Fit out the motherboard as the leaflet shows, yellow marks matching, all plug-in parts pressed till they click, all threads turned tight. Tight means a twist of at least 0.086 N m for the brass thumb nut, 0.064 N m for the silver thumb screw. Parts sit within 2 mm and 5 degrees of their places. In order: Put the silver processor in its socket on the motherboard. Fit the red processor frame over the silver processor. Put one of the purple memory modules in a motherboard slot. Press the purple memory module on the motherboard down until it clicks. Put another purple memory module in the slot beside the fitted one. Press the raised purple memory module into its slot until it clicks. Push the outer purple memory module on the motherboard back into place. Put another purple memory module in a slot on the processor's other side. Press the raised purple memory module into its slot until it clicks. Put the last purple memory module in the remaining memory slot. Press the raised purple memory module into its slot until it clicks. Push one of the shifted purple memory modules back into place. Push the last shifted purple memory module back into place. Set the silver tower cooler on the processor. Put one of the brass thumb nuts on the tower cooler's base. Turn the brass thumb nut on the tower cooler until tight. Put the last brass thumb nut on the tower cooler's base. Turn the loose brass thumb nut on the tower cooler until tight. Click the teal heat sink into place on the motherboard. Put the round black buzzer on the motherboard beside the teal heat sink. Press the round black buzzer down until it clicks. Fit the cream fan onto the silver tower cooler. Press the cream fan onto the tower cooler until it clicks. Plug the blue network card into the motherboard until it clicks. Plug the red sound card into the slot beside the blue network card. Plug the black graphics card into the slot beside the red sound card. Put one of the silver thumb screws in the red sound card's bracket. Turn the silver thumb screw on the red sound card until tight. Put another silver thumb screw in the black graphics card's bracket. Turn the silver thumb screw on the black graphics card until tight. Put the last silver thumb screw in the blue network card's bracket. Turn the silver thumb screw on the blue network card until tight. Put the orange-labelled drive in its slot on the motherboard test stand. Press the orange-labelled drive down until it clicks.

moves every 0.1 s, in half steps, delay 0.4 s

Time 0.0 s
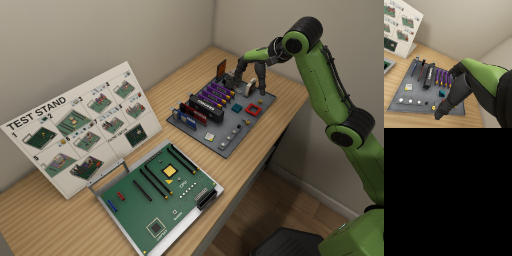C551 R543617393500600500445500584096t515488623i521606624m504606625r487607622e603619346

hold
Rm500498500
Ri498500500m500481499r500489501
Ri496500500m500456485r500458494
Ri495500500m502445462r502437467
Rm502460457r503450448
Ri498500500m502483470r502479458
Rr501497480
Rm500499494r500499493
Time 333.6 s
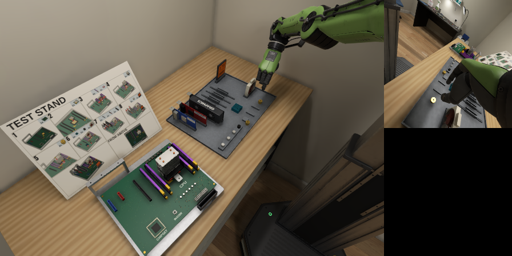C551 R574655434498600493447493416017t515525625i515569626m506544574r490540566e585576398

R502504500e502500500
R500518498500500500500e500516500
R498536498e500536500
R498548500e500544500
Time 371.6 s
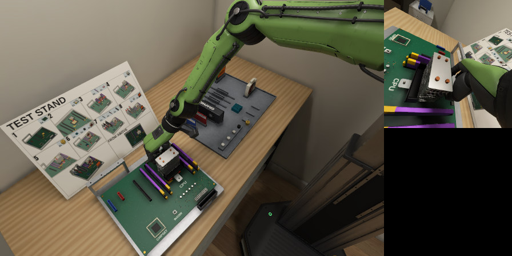C551 R468670354499600499409498458007t505531625i526560626m507545570r490542562e531566386

Ri496492497
Rt511507498i495492496
Rt511509497
Rt511510496i495491495
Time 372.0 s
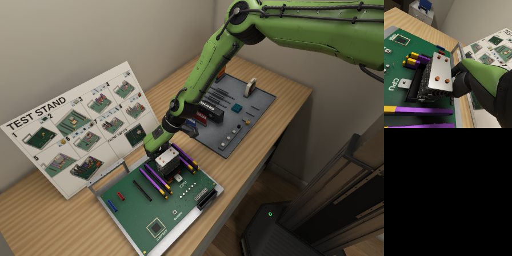C551 R468670354499600499409498459000t505537625i526555626m507545570r490542562e531566386

Rt511511496i496490496
Rt510512496i496489496
Rt509513496
Rt507514496
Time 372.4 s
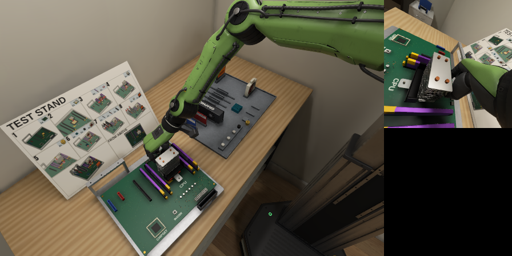C551 R468670354499600499409498458002t508534625i522557626m507545570r490542562e531566386

Rt502499500i500502500
Rt501496500i499505500
Rt500496500i500504500
Rt495498500i504502500
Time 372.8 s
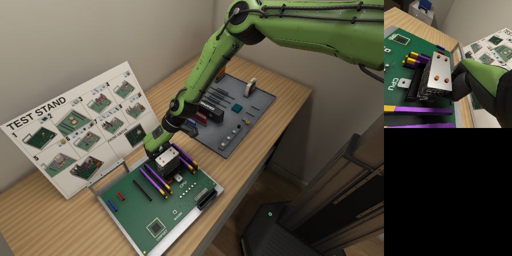C551 R468670354499600499409498459005t515532625i516559626m507545570r490542562e531566386

Rt490501500i510499500
Rt487505500i512495500
Rt491507499i508494499
Rt499509499i502492499
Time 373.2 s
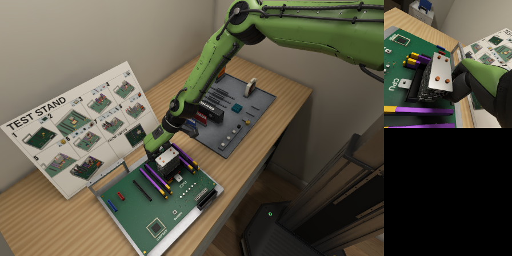C551 R468670354499600498409498458010t515528625i516563626m507545570r490542562e531566386

Rt506511499i496490498
Rt510512498i494488496
Rt511507499i495491497
Ri496492497
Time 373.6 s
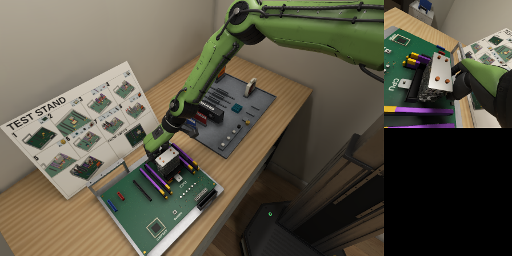C551 R468670354499600499409498458005t503532625i528559626m507545570r490542562e531566386

Rt510508498
Rt511509498i496491496
Rt511510497i495491496
hold
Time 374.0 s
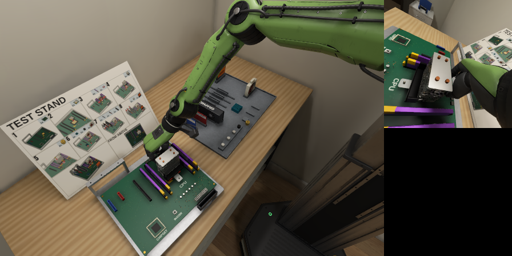C551 R468670354499600499409498459000t505537625i525555625m507545570r490542562e531566386

Rt511512496i496489496
hold
hold
Rt504500500i499501500
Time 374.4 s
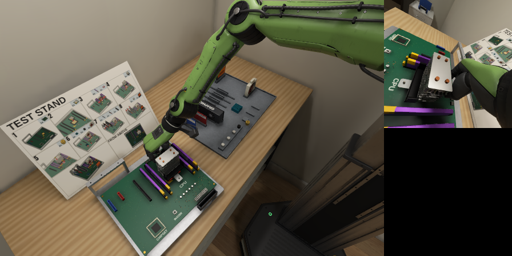C551 R468670354499600499409498458003t509533625i521558626m507545570r490542562e531566386

Rt503496500i499504500
Rt502496499i499505499
Rt498497499i502503499
Rt491500500i507500500
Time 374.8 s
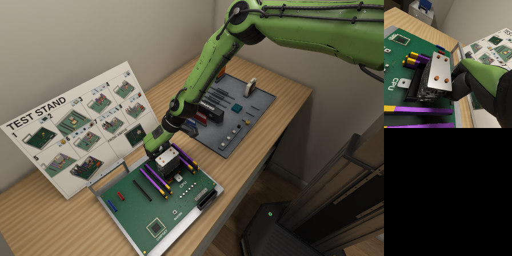C551 R468670354499600499409498459005t514532625i516559626m507545570r490542562e531566386

Rt487504500i511496500
Rt488507500i511494500
Rt495508500i505493500
Rt503510499i498491498
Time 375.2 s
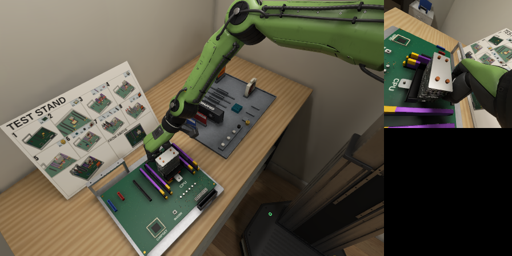C551 R468670354499600499409498458011t515528624i517564625m507545570r490542562e531566386

Rt509512498i493488496
Rt511508499i494491497
Rt511507499
Rt511507499i497491497
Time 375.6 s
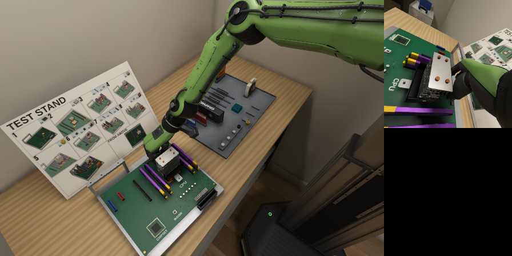C551 R468670354499600499409498458003t502534625i529558626m507545570r490542562e531566386

Rt511508498i497491496
Rt511509497i496490495
Ri495490495
Rt511511496
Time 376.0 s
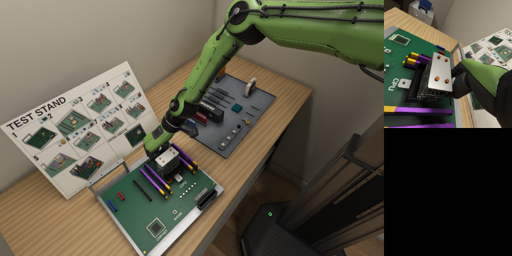C551 R468670354499600499409498459000t506536625i524556626m507545570r490542562e531566386

Ri497489496
Rt510513496
Rt505500500i498500500
Rt503498500i499503500
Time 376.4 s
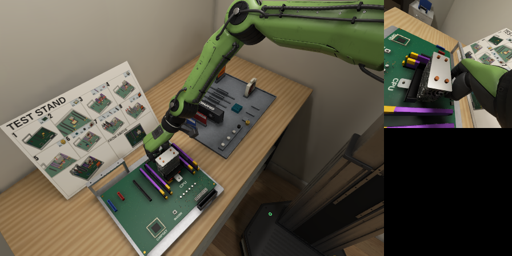C551 R468670354499600499409498458002t509534625i521558626m507545570r490542562e531566386

Rt502496500i499505500
Rt500497500i500503500
Rt494499500i505501500
Rt488502500i510497500
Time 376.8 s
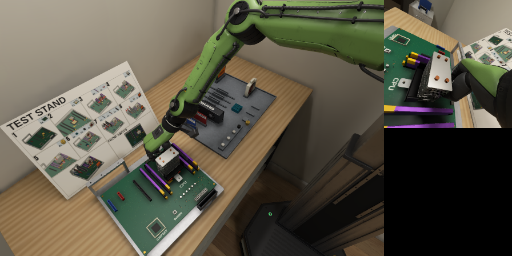C551 R468670354499600499409498459006t515531625i516560626m507545570r490542562e531566386

Rt487506500i512495500
Rt492507499i507494499
Rt500509499i500492498
Rt507511498i495489497
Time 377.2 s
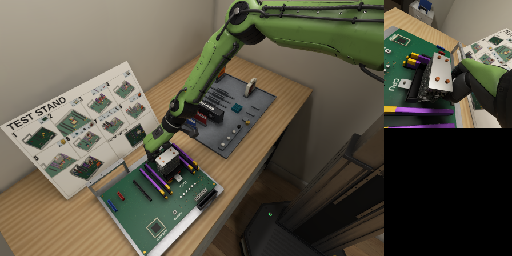C551 R468670353499600499409498458011t512528625i519563626m507545570r490542562e531566386

Rt510512499i494488497
Rt511507500i496491498
Rt511507499i496492497
Ri496491496
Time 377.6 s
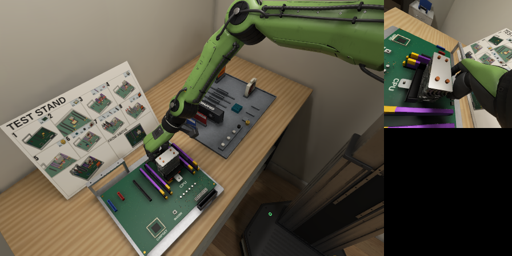C551 R468670354499600499409498458000t503535624i528556625m507545570r490542562e531566386

Rt511508497i495491495
Rt511509497
Rt512510496i496490495
Rt511512496i497489496
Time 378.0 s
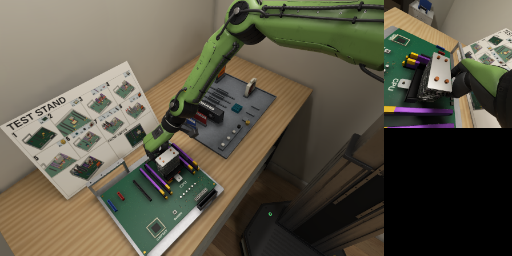C551 R468670354499600499409498459000t506536625i525556626m507545570r490542562e531566386

Rt510513496
Ri499488496
Rt503499500i498501500
Rt502496500i498504500
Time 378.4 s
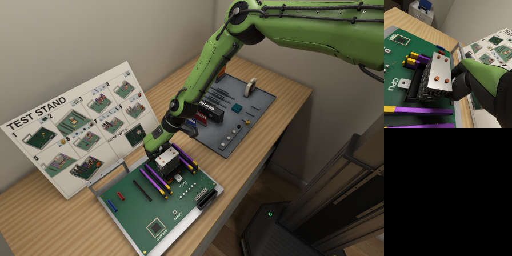C551 R468670354499600499409498458004t511533625i519558625m507545570r490542562e531566386

Rt501496500i499505500
Rt496498500i503503500
Rt491501500i509500500
Rt487505500i512496500
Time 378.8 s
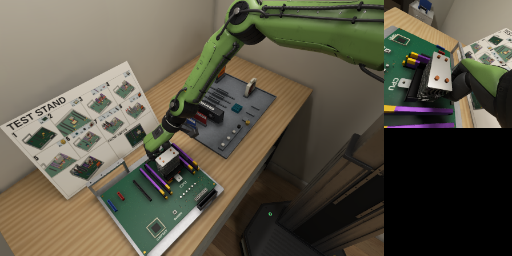C551 R468670354499600499409498459005t515532625i516560626m507545570r490542562e531566386

Rt489506500i510494500
Rt496508499i503492499
Rt505510499i497490498
Rt510512498i494487496
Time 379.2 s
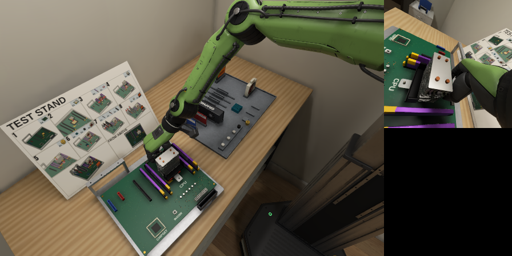C551 R468670354499600499409498458011t512528625i519564626m507545570r490542562e531566386

Rt511507499i495491497
Rt511507499
Ri496492497
Rt510509498i495491496
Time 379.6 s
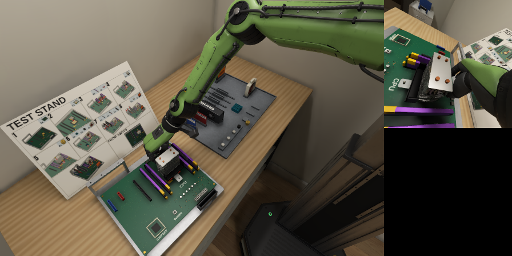C551 R468670354499600499409498458000t504537625i527555625m507545570r490542562e531566386

Rt511510497
Rt511511496i495490495
Rt510512496
Rt509513496i497489496
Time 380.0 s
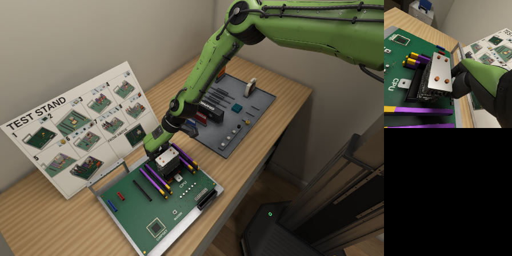C551 R468670354499600499409498458000t507535625i524556626m507545570r490542562e531566386

Rt508514495
Rt503500499i498501500
Rt502497499i499503500
Rt501496500i499505500
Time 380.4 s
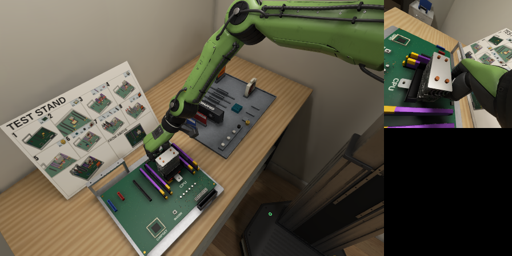C551 R468670354499600499409498458004t512532625i518559626m507545570r490542562e531566386

Rt499497500i502503500
Rt493500500i507501500
Rt488503500i511497500
Rt487506500i511494500
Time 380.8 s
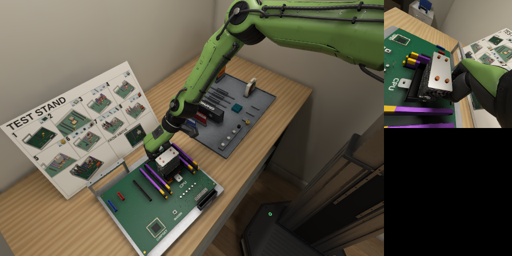C551 R468670354499600499409498458008t516530624i515561626m507545570r490542562e531566386

Rt493507500i506493499
Rt502510499i499491498
Rt509512499i495489497
Rt510512498i494488496
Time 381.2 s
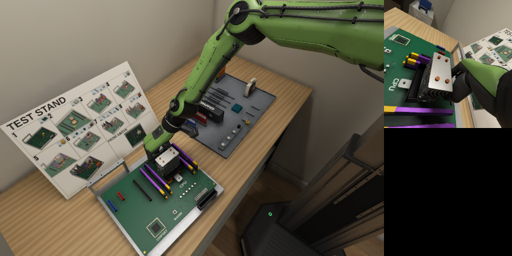C551 R468670354499600499409498458009t507530625i525562626m507545570r490542562e531566386

Rt510507499i495492497
Rt510507499
Rt511507498i495492496
Rt511509497
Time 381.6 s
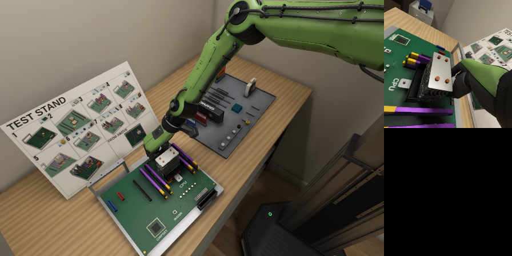C551 R468670354499600499409498458000t504537625i527554625m507545570r490542562e531566386

Rt511510497i496491496
Rt510512496i496490496
Rt510513496
Ri498488496
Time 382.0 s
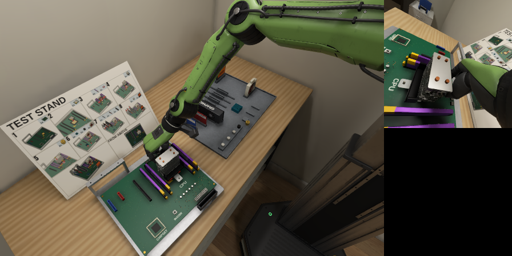C551 R468670354499600499409498458001t507534625i523557626m507545570r490542562e531566386

hold
Rt503499499i499502500
Rt502496499i500505500
Rt500496500
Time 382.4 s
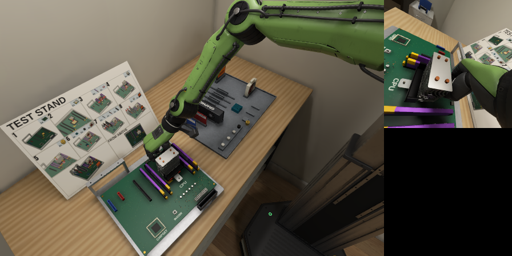C551 R468670354499600499409498458005t513532625i517559626m507545570r490542562e531566386

Rt495498500i504503500
Rt489502500i509499500
Rt487506500i512495500
Rt491507500i509493500
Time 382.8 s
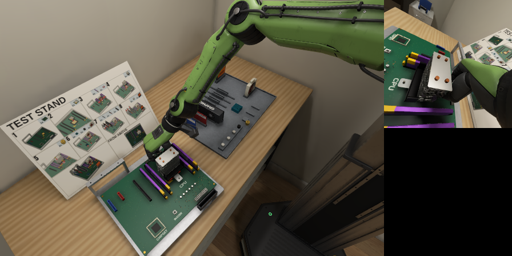C551 R468670354499600499409498458009t516529624i516562626m507545570r490542562e531566386

Rt499508500i502492499
Rt506511499i496489497
Rt510512498i494488496
Rt511507499i495492497
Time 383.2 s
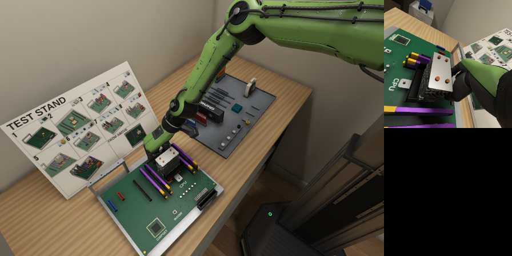C551 R468670354499600499409498458008t506530625i525562626m507545570r490542562e531566386

hold
Rt510507498i495492496
Rt510509497
Rt511510497i496491496
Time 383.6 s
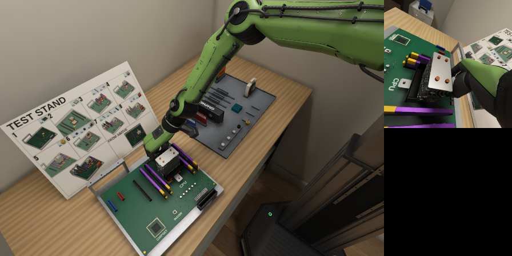C551 R468670354499600499409498459000t505537625i526554625m507545570r490542562e531566386

Rt511511496i496490496
Rt510512496i496489496
Rt509513496
Ri499488496
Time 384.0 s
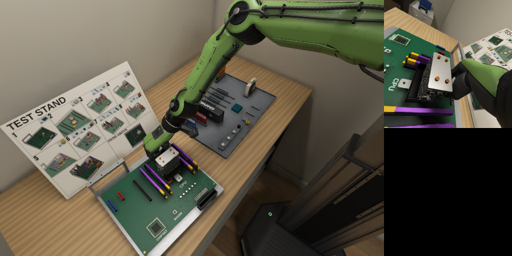C551 R468670354499600499409498458002t508534625i523557625m507545570r490542562e531566386

Rt503500500i498501500
Rt502497500i499504500
Rt501496500i499505500
Rt498497499i502503499
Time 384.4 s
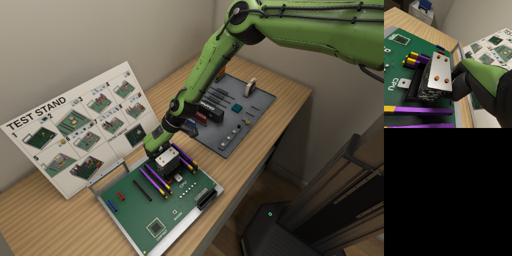C551 R468670354499600499409498459005t514532625i517559626m507545570r490542562e531566386

Rt492500500i508500500
Rt488504500i512496500
Rt488507500i511494500
Rt495508499i505493499
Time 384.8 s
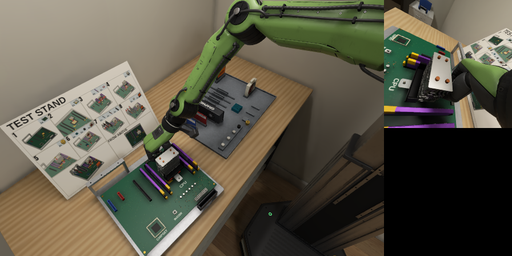C551 R468670354499600498409498458010t516528625i515563626m507545570r490542562e531566386

Rt504510499i498491498
Rt509512499i494488497
Rt511508499i494491497
Ri495492497
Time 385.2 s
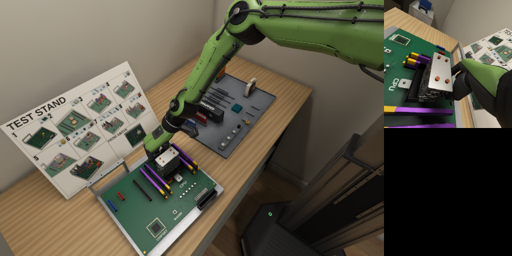C551 R468670354499600499409498458004t502532625i528559626m507545570r490542562e531566386

Rt511507498
Rt510509498i496491497
Rt511510497i496491496
Ri496490496
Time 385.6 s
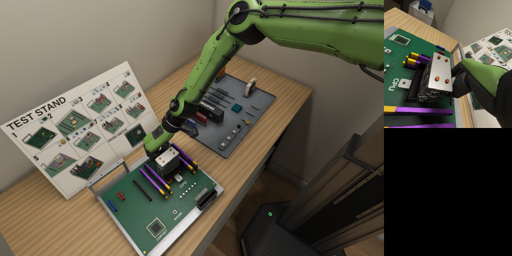C551 R468670354499600499409498458000t505536625i525555626m507545570r490542562e531566386

Rt511512496i496490495
hold
Rt509514496
Rt504500499i498501500
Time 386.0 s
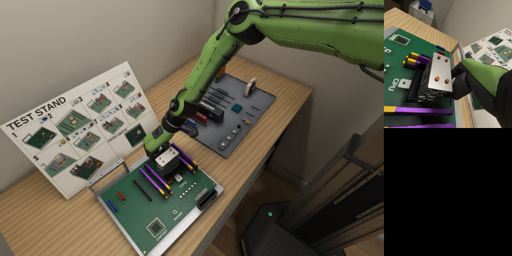C551 R468670354499600499409498458002t508534625i522557626m507545570r490542562e531566386

Rt503498499i498503500
Rt503496499i499505500
Rt500497500i500503500
Rt494499500i505501500
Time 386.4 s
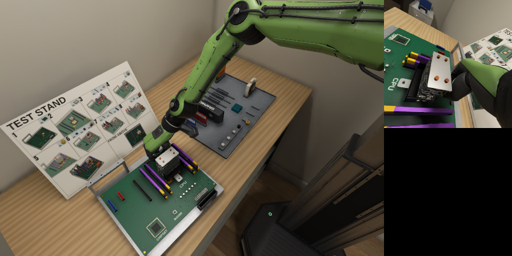C551 R468670354499600499409498459005t514532625i517559625m507545570r490542562e531566386

Rt488502500i510497500
Rt488506500i512495500
Rt492507500i507494500
Rt500509500i500492499
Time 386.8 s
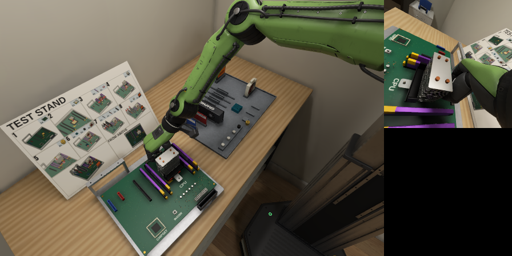C551 R468670354499600499409498458011t515528624i516564626m507545570r490542562e531566386

Rt507511499i495489497
Rt510512498i494488496
Rt511507499i496492497
Ri496492497
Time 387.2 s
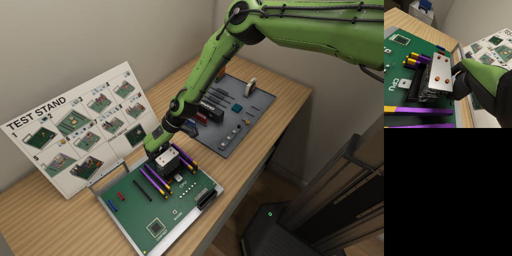C551 R468670354499600499409498458003t502534625i528558626m507545570r490542562e531566386

Rt511508498
Ri496491496
Rt511510497i496490496
Rt511511496i495490495
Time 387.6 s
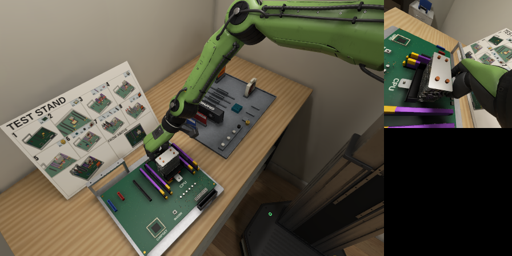C551 R468670354499600499409498458000t505537625i525555626m507545570r490542562e531566386

Rt511512496
Ri498488496
Ri500488496
Rt503499499i499502500
